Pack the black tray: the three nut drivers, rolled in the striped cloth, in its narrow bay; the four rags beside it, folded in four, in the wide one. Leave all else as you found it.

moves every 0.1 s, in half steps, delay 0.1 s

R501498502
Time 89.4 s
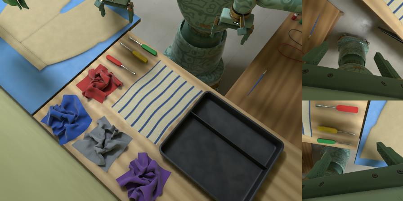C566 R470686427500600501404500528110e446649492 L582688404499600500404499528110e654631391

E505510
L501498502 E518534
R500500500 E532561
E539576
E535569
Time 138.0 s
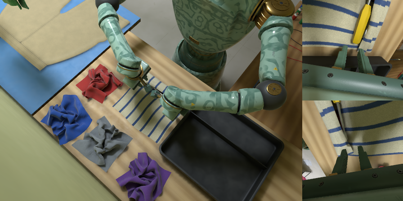C566 R496724372517597520438526426026e464667429 L534722340517597520562474574025e597658327

R479494476485500513500 L479494476485500513500
R483494480488500510500 L482492479488500510500
R487494485491500508500 L487494485491500508500
R491494489494500505500 L492496491494500505500
hold
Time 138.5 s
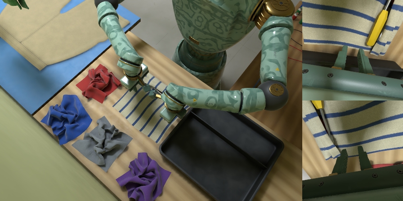C566 R490723366505600506436508424026e463666430 L529721333506600506564492576025e598658327

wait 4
L501498502
R501500502
hold
hold
hold
R507494505498500501500e498506501 L501494510498500501500
R514490507497500503500 L503490519498500504500
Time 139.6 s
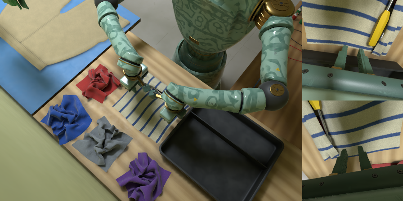C566 R490723365504600506436507424026e463667430 L529721333505600505564493576025e598658327

R522488510497500503500 L503488526497500505500
R527486511495500504500 L504486533495500504500
R530488511494500505500 L507490536495500504500
R530492511495500504500 L507494536495500504500
R532496513 L508496538497500503500
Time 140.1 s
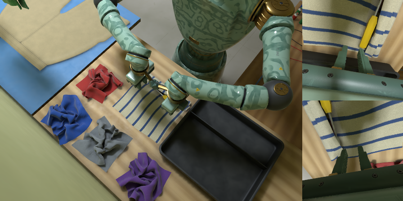C566 R497720368501600501435501424026e462665430 L530718341501600501565499576025e600656326

R531500515498500501500 L508500538
R530504517 L508504538
R527508514 L510508536500500500500
R521516509 L508516525
R512522505 L505524512
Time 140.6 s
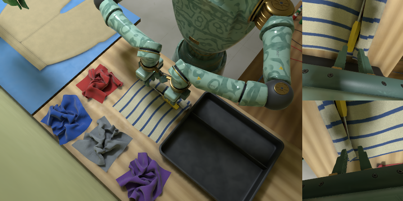C566 R505721371500600500435500424026e463666430 L532720351500600500565500576025e600657326

R504520502 L501520504
R500514500 L501514502
R500508503
hold
hold
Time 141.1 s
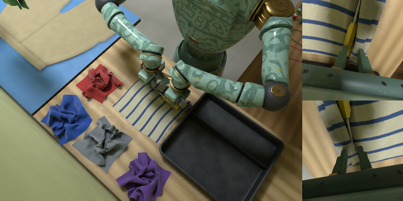C566 R506725372500600500435500424026e464668430 L532724352500600500565500576025e600659327

hold
L500500500
hold
R500500500 L501502502
R500502500
hold
R501500502 L500500500
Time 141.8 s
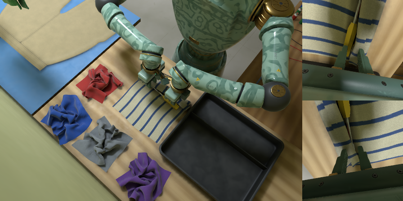C566 R506726372500600500435500424026e464668430 L532724352500600500565500576025e600659327

R501502502 L498502501
hold
L501502502
R501500502
R501502502 L501502502
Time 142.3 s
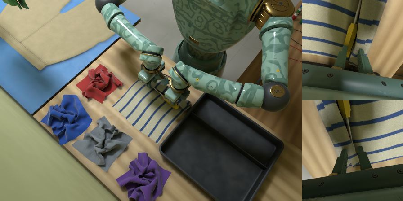C566 R506726372500600500435500424026e464669430 L532725352500600500565500576025e599660327

R500502500
hold
R501500502 L500500500
R501502502 L500502500
hold
